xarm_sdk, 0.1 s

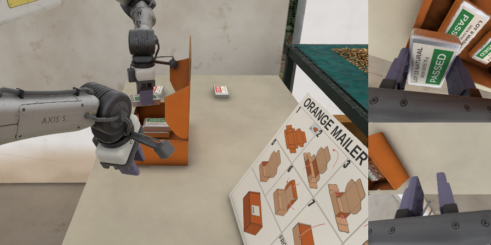R 355 -216 140, 13 42 -90, -13 -89 -44, 24. L 292 191 111, 0 0 -100, 36 -93 0, 56. Base. Camera 527 -799 539, -10 88 -46, 99 11 1
right.set_servo_cartesian([355.2, -216.4, 140.1, -154.0, -3.2, -10.1])
right.set_gripper_position(213)
left.set_servo_cartesian([292.4, 191.5, 111.4, -179.8, -0.1, 21.4])
left.set_gripper_position(503)
base.move(0.0, 0.0, 0.0)

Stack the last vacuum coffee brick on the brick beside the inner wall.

right.set_servo_cartesian([355.6, -216.4, 140.4, -154.0, -3.2, -10.1])
left.set_servo_cartesian([314.4, 131.3, 111.3, -179.8, -0.1, 14.4])
left.set_gripper_position(486)
base.move(0.1, -0.1, 0.0)
